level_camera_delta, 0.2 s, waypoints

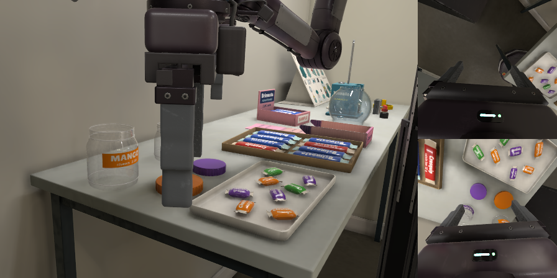R 19 80 723, 0 100 0, -4 0 -100, 110. L -17 97 299, 0 100 0, 4 0 100, 110. Base. Camera 265, 1 24 97, 100 -3 0

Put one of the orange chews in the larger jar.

R501509500500500500500 L501509501500500500500 B501500501
